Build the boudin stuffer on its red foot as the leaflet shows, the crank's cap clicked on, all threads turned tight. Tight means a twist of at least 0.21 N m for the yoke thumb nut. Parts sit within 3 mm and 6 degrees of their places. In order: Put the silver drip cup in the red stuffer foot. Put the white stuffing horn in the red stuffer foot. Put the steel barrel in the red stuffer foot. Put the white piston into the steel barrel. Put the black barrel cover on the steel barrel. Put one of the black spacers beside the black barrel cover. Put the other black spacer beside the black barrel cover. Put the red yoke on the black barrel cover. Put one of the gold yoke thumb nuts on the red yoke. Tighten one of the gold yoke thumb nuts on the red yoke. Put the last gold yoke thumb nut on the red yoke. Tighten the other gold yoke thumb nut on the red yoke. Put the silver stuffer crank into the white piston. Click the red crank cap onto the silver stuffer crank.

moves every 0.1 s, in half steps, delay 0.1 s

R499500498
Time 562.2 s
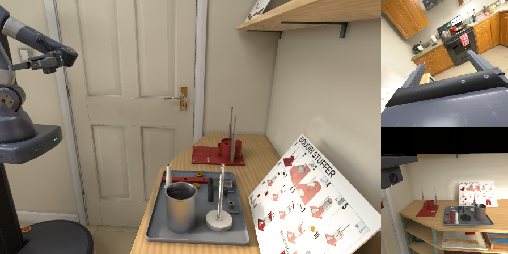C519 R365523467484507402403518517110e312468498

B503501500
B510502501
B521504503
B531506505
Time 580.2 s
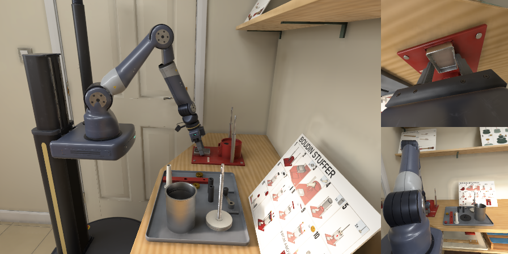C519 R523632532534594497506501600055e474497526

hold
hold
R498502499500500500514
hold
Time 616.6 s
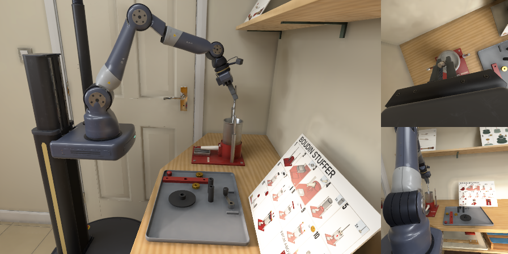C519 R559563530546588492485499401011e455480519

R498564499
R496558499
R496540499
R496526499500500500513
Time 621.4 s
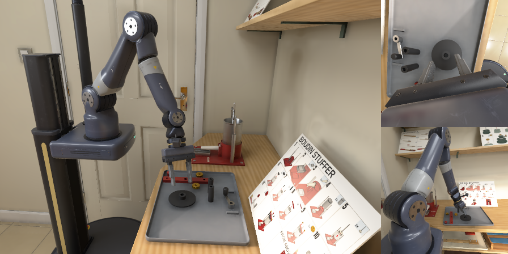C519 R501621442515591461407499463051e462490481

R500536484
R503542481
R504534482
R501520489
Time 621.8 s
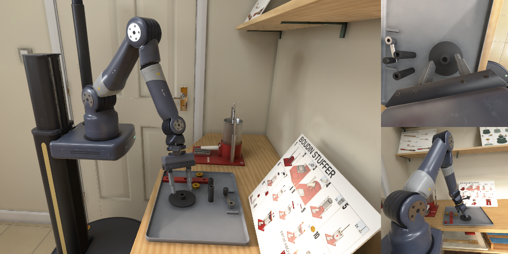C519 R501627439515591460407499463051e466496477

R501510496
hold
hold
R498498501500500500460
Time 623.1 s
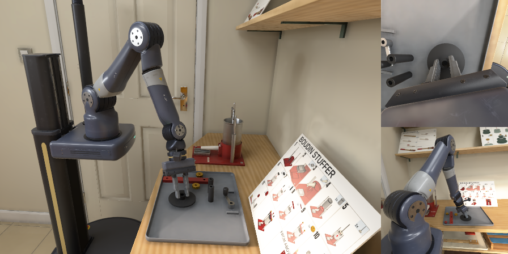C519 R501631437515591461407499464024e468498475

R519448530500494500500
R534436555502488501500
R545424573502480501500
R548418578502476501500
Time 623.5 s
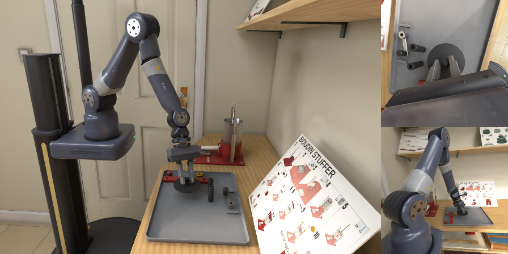C519 R505621443516591462409499459024e463491482

R552414583505472503500
R553412583505470503500
R553414583504468501500
R553416583502466501500
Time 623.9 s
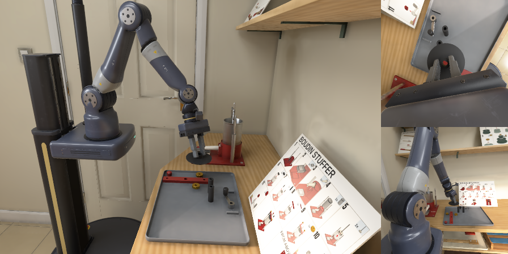C519 R518601464522592469420498439024e455481495

R555414587502462499500
R555416587502462499500
R556416586502464499500
R556420586502464499500
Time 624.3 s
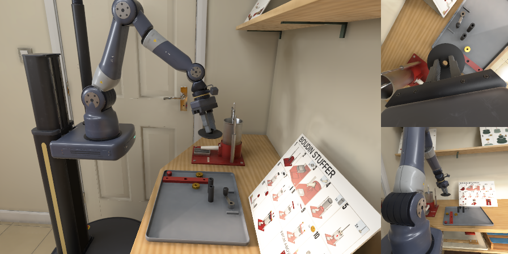C519 R530583483529593477440499420024e447476504

R557424588501464498500
R558426592499466496500
R559432594499468496500
R560438593499470496500
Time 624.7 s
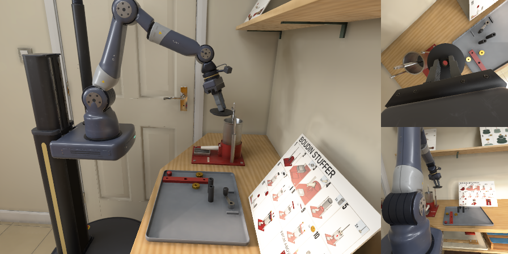C519 R542566503535592485463500407024e445475510

R560450593499474496500
R557464588501480496500
R548480576501486496500
R537494558499490496500
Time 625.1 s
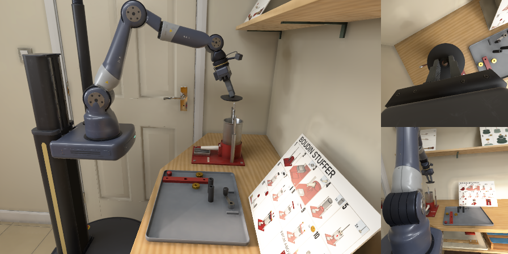C519 R555557523540591492480500402024e450478515

R522510535499494498500
R508520514
R501514502
hold
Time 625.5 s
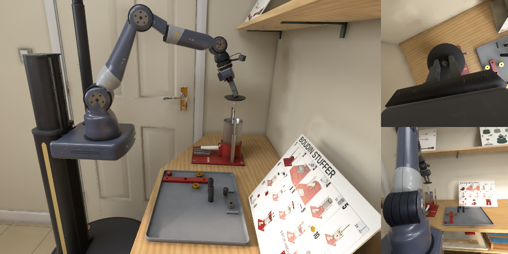C519 R559560530540591493483500401024e455481519

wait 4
R497498497
hold
hold
hold
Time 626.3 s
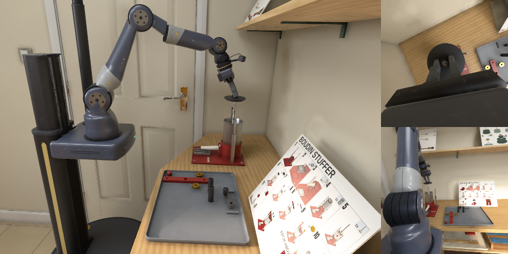C519 R559560530541591493483500401024e455481519

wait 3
R498506499
R498514499
R498518499
R498516499
R498520499
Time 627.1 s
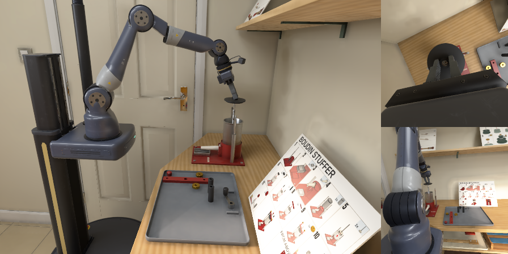C519 R559562530541591493483500401024e456481519

R499526498
R498528499
R498524499
R498516499499498498500
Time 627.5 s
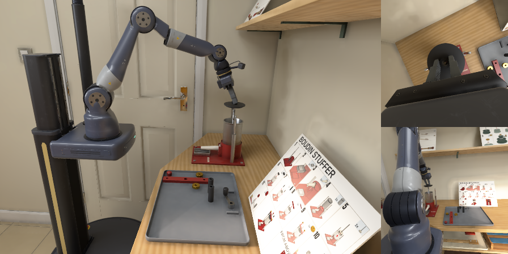C519 R559568530541591493483500401024e458482519

R498512499
R498506499
hold
hold
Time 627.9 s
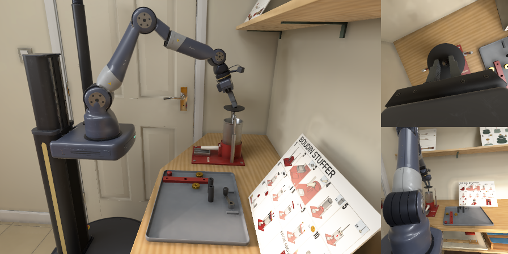C519 R559571530541591493484499401024e459483519

R498512499
R498530499
R498546499
R498552499
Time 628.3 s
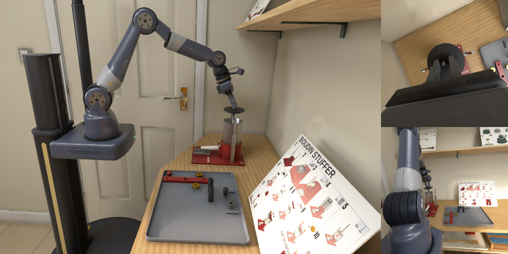C519 R559575530541591493484499401024e460484519

R498546499
R498532499
R498518499
R498514499
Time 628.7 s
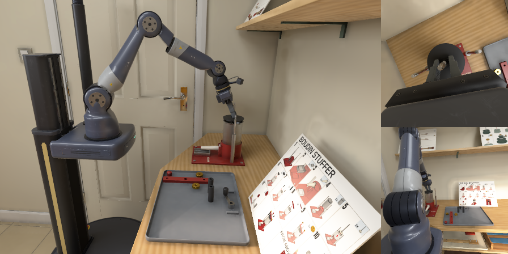C519 R559584530541591493484499401024e464486520

hold
R498500499
hold
hold
R498498499500500500515
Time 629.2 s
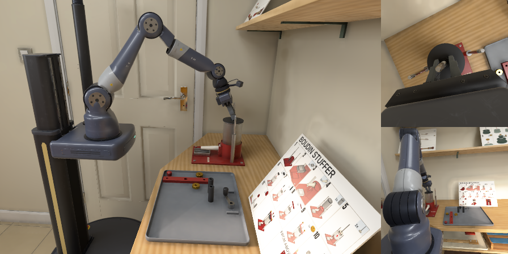C519 R559587530541591493484499401024e464487520

hold
hold
hold
R496492499
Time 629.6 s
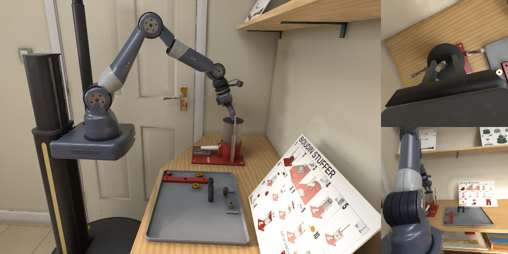C519 R559586530541591493484499401039e464487520

R490478501
R478468502502502499500
R461464502
R438472492501506502500
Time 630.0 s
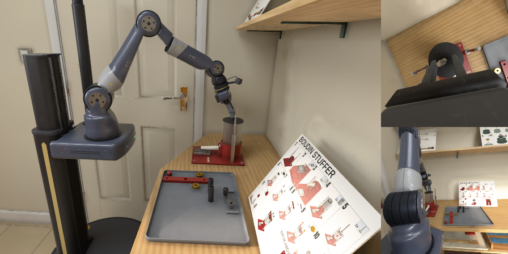C519 R557583530541591493483500401039e461485520

R415488475501510502500
R404504451501514502507
R408514428501518502500
R418522412501520502500
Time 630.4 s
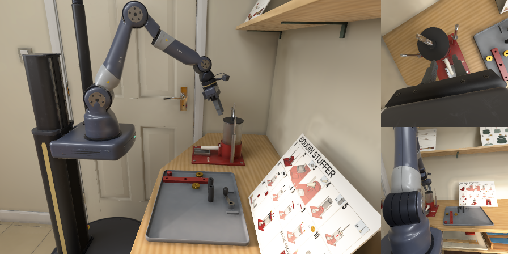C519 R540580525540591491477500403044e449477517

R424526402501522502500
R435528399499524502500
R442532393499526502500
R449534389500526500500
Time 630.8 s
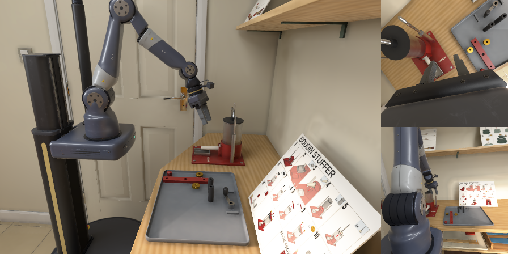C519 R524585504537592484461500408046e441473511

R455536388500526500500
R463538388498526501500
R471538384498524501500
R481540383498524499500
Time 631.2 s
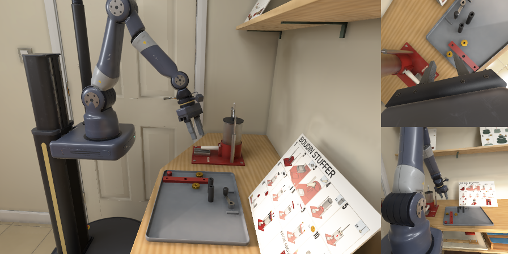C519 R515593480533592478444500417046e442474503

R491542382498524499500
R509542386498520499500
R527542391498518499500
R541538414498514499500
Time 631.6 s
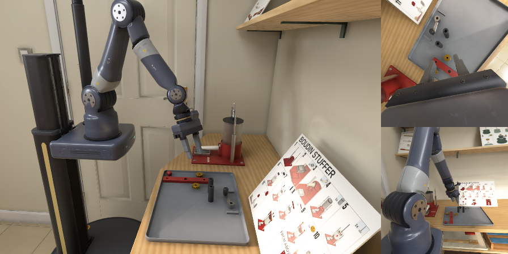C519 R513603455530591472431500428046e451480491

R553532442498510499500
R547528467
R527530484498502501500
R509522494
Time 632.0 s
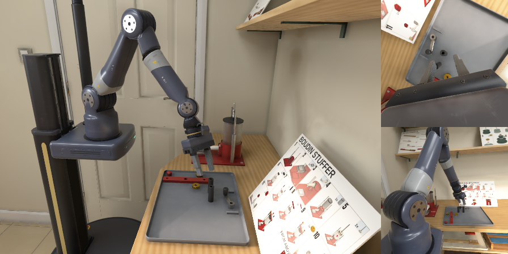C519 R523610441528591469426500433046e461489483

R502510499
hold
hold
R500498500
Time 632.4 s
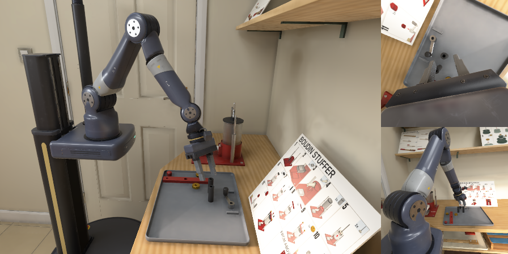C519 R524614441527591468425499434046e463491482

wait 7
R499498502
hold
hold
hold
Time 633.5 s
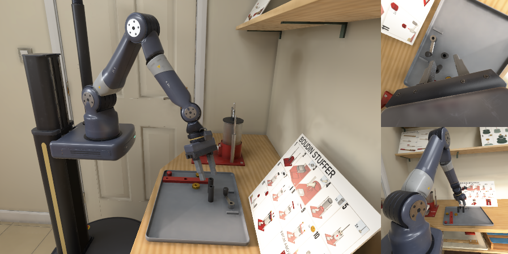C519 R524614441527591468425499434046e463491482

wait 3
R501512498
R506524492
R509534487
R511540487
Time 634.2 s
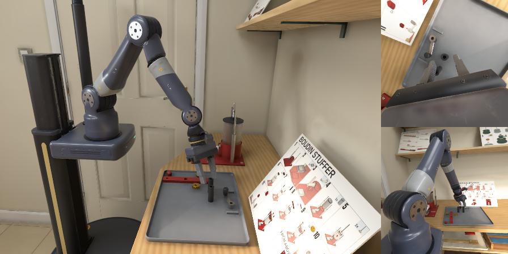C519 R525617440527591468425499434046e465493481

R509534489
R506522492
R503508495
hold
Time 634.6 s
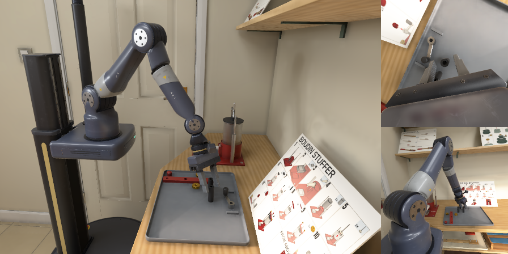C519 R527624438527591468425499434046e470499478

R498498501
R498498501499500498460
R498498501499500498460
R498500501500500500460
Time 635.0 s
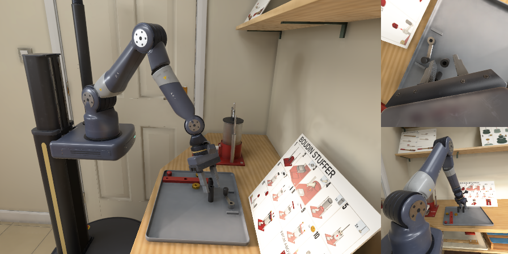C519 R527624438528591468425500434039e470499478

R498500501500500500466
hold
hold
hold
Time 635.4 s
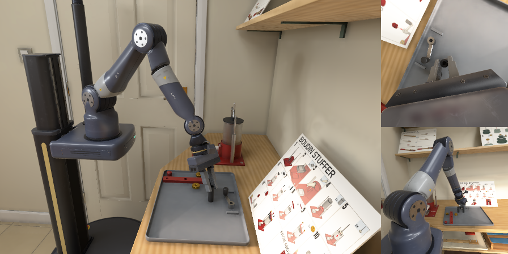C519 R527624438528591468425500433019e470499477

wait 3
R498482501
R498464501
R491446506
R487430514500498500500
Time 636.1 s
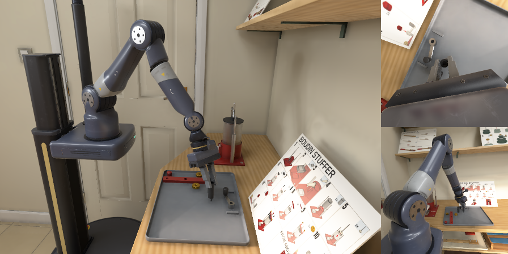C519 R527619438528591468425500434019e468497478

R487414537501494502500
R490408561501492502500
R498410583500490500500
R506416598502488499500
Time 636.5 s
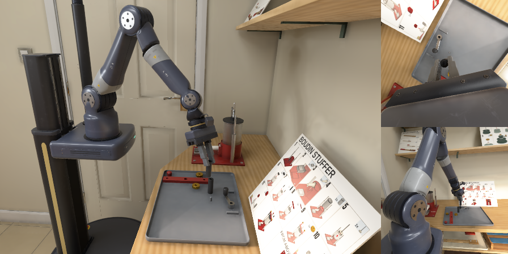C519 R525603445529591469428499431019e458485487

R514426604502486501500
R521432608501484502500
R525440609501486502500
R528442613502486499500
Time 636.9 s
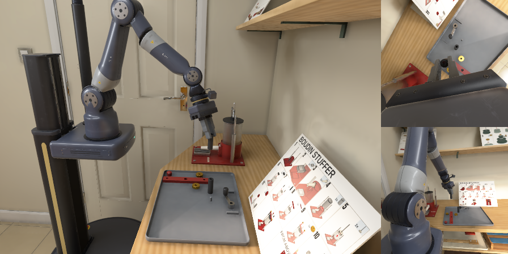C519 R528584470531591473436499423019e447477500

R530448612502484499500
R533448615502484499500
R533454613500484500500
R538454616500484500500
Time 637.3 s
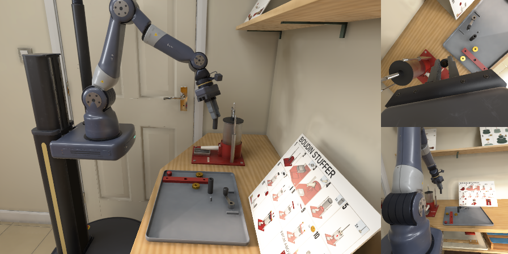C519 R535573495534591477445499416019e443474509

R540458616502484499500
R542462615502484499500
R545464614499486498500
R547468612499488498500
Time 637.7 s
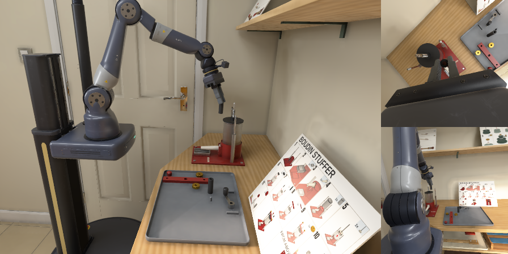C519 R543564521537591481455499411019e445475516

R549472605499490498500
R551478596501490498500
R549488576502492499500
R545498552500494500500
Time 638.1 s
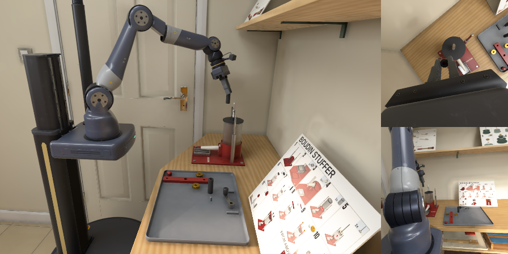C519 R554559543539591483462499407019e453480525

R530512527
R515520508
R503514497
hold
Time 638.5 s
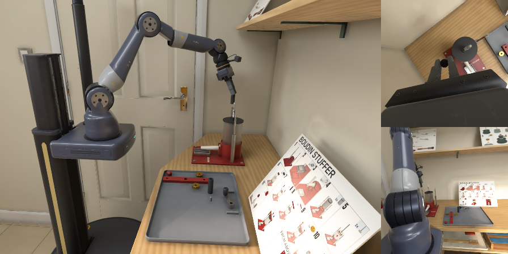C519 R560562549539591484464499407019e460486529

hold
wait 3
R497496497
hold
R497498497
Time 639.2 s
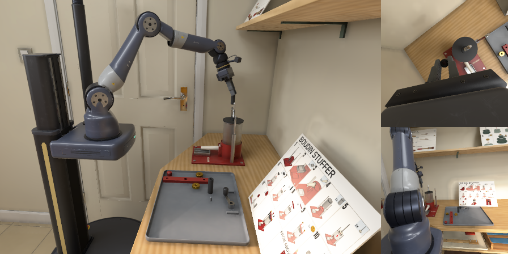C519 R560562549539590484464499407019e460486529

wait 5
R497506497
R497512497
R497514497
R498512499
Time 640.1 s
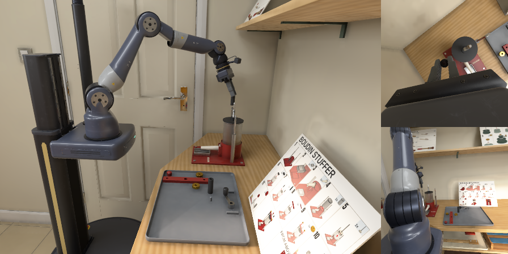C519 R560564548539590484464499407019e460486529

R498512499
R498510499
hold
hold
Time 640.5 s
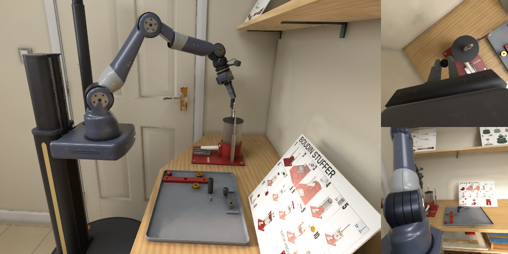C519 R560566548539590484464499407019e461486529

hold
R498512499
R498530499
R499548498
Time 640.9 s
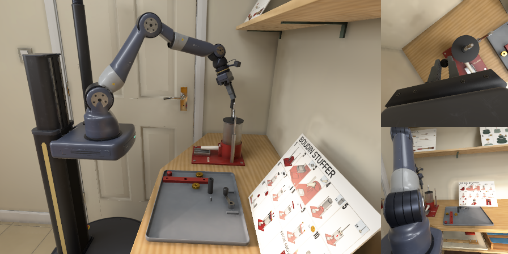C519 R560568548539590484464499407019e461487529

R498564499
R498592499
R501574496
R497544497
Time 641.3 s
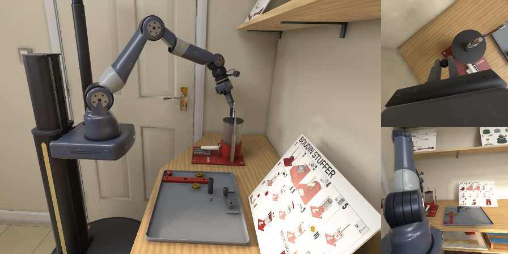C519 R560580549539590484464499407019e465490531

R498524499501500498510
R498510499
R497502497500500500500
hold
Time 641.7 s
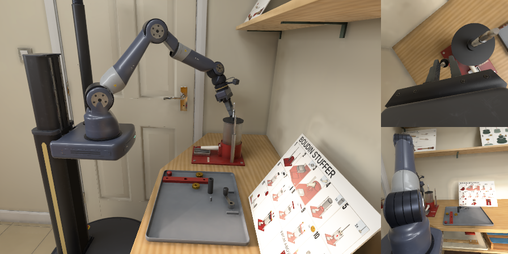C519 R560587548540590484464500407029e467492531

R498498499
hold
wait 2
R492484500
R484472502
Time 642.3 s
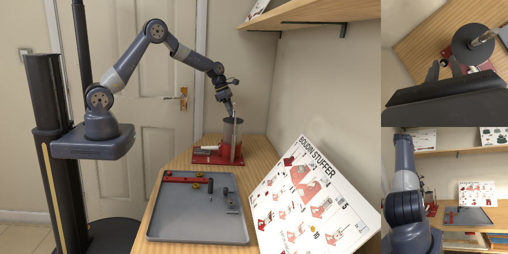C519 R559587548540590484464499407029e467492532

R466470503500502500500
R446478498500504500500
R421490478500508500500
R406504453500510500517
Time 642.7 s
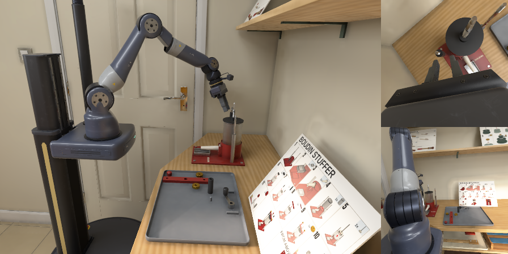C519 R551582548540590483462499408029e461487531

R408512428500514500500
R416516413501516502500
R428520401501518502500
R434524394500520500500
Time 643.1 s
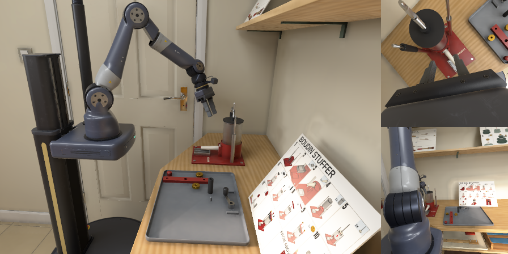C519 R534584535538590480454499411046e449478524

R441530390500520500500
R447534390498520501500
R455538388498522499500
R464540390498522499500
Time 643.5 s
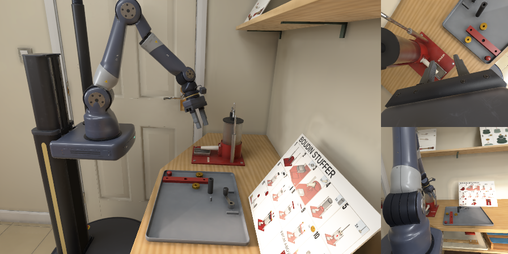C519 R520592508534590473439499420046e445475516

R472544387498520499500
R478546388498520499500
R491546389498518499500
R502544384498518499500
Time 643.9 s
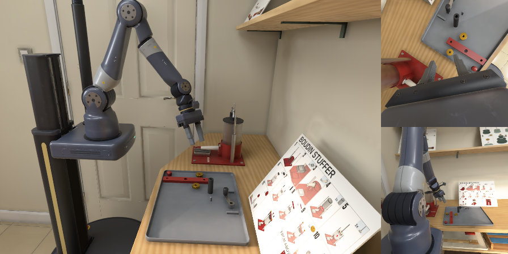C519 R515602484531590468428500431046e450477508

R518534390497516497500
R532526396497512497500
R539516415498510499500
R540508435498506499500
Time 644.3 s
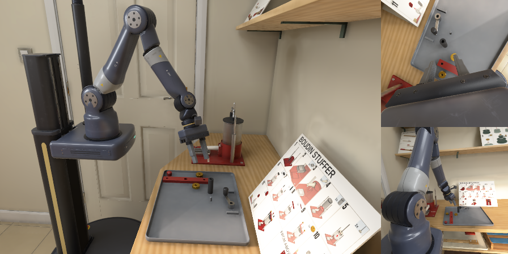C519 R519609461528589464421500439046e459484496

R527514464
R512522484
R505516495
hold
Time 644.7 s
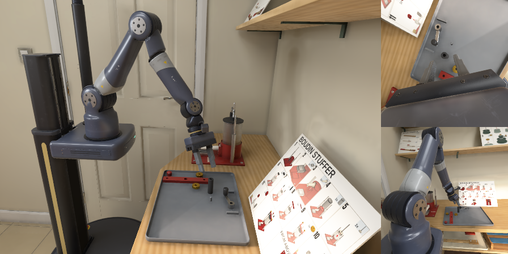C519 R524613454528588462420500440046e465489491

hold
hold
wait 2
R501500502
R501500502500502500500
